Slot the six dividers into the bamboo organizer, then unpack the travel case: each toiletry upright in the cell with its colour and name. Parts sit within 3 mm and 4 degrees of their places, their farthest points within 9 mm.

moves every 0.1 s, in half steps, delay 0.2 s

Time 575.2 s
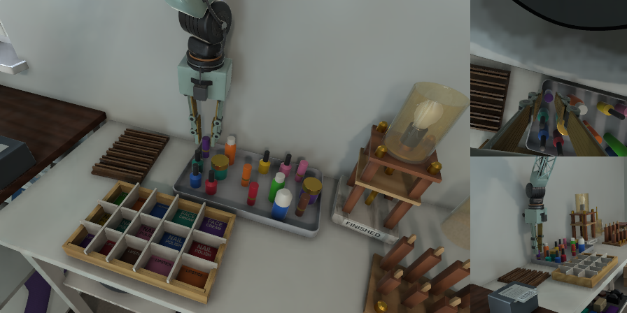C541 R485626411501600507599500484035e432462336

R500498500500500500479
hold
hold
hold
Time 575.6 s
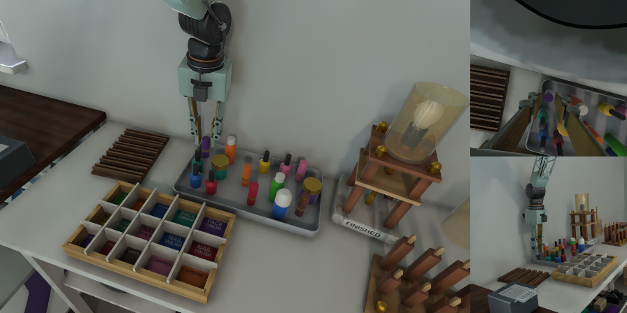C541 R485626411501600507599500484028e432462336

hold
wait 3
R499478498
R498450497500498500500
R493418490500496500500
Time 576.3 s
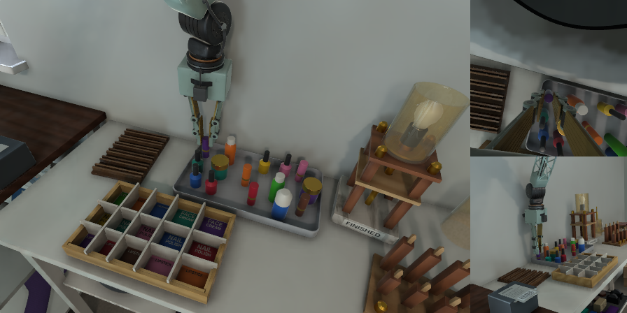C541 R485626411501600507599500484022e431461335

R487406480500494500500
R473410458498488501500
R458430439498480501500
R447466425497476502500
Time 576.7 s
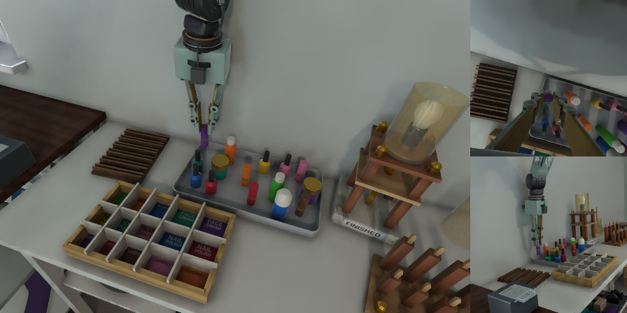C541 R483608408502600508599499488022e425447327

R440490415497474502500
R438506412497472502500
R437508410496470505500
R438510412495472503500
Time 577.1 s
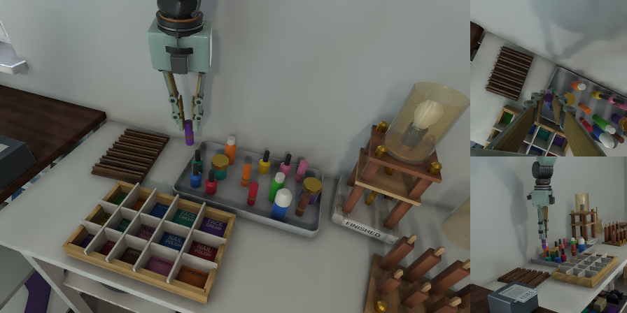C541 R471602391501600509600498506022e418433316

R437510410495472503500
R437506410497472502500
R437508410495472503500
R437510410495470503500
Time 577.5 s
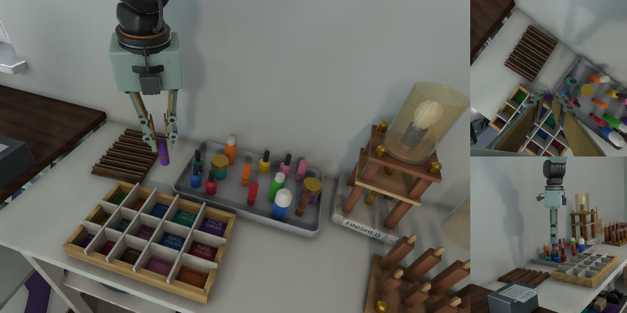C541 R458604371500600509596498528022e413424307

R438510412497470502500
R437512410497472502500
R438512412495472503500
R438514412495472503500
